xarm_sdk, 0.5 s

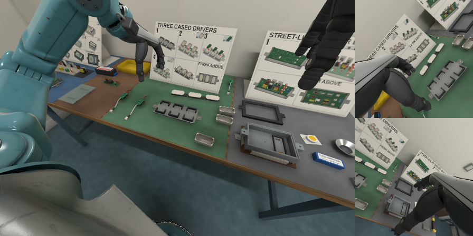R 455 -11 333, 0 0 -100, 100 0 0, 96, tips 15 -12 123, 21 106 124, 4 106 125. L 477 330 213, 0 0 -100, -100 -4 0, 82, tips 15 2 124, 21 -95 126, 4 -95 125. Base. Camera 201 44 411, 56 37 -74, 56 -83 0
right.set_servo_cartesian([455.0, -11.5, 333.1, -180.0, 0.0, 90.0])
right.set_gripper_position(850)
right.move_thumb(15.0, -12.0, 123.1)
right.move_index(21.2, 105.6, 124.3)
right.move_middle(4.0, 106.3, 125.3)
left.set_servo_cartesian([477.1, 329.6, 213.2, 179.9, -0.1, -87.9])
left.set_gripper_position(725)
left.move_thumb(15.4, 1.8, 124.4)
left.move_index(21.1, -94.7, 125.6)
left.move_middle(4.2, -95.4, 125.3)
base.move(0.0, 0.0, 0.0)

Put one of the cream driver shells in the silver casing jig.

left.set_servo_cartesian([548.8, 237.7, 156.6, 180.9, -0.2, -80.9])
left.set_gripper_position(432)
left.move_thumb(15.4, -22.3, 123.4)
left.move_index(21.0, -77.0, 124.6)
left.move_middle(4.2, -81.1, 124.3)
